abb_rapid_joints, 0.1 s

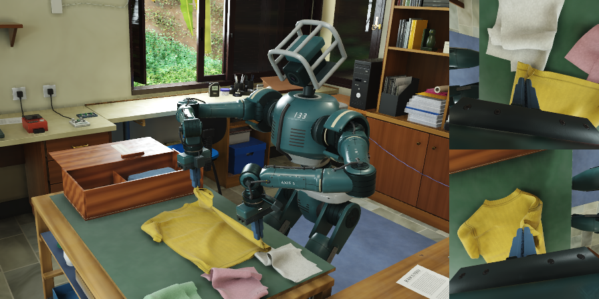R joints 90 28 -87 93 95 -95 -24, 459 -90 135, -9 0 -100, -100 1 9, 2. L joints 83 48 -91 101 93 -92 -38, 426 223 70, -20 0 -98, 98 0 -20, 2. Torso joints 344. Base. Camera 1245 1151 764, -56 -76 -32, -81 58 3
T_ROB_R: MoveAbsJ [89.7,27.5,-87.3,92.8,94.8,-94.6,-24.1], vmax, fine, tool0;
T_ROB_R: g_MoveTo 2.1;
T_ROB_L: MoveAbsJ [82.9,48.4,-90.6,100.6,93.1,-92.1,-37.9], vmax, fine, tool0;
T_ROB_L: g_MoveTo 2.1;
Set_torso [344.3];
Set_base [0.0,0.0,0.0];

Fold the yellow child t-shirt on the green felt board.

T_ROB_R: MoveAbsJ [88.5,24.1,-87.6,83.0,94.4,-95.0,-30.4], vmax, fine, tool0;
T_ROB_R: g_MoveTo 1.5;
T_ROB_L: MoveAbsJ [82.4,45.7,-90.5,94.9,94.8,-93.6,-41.0], vmax, fine, tool0;
T_ROB_L: g_MoveTo 2.8;
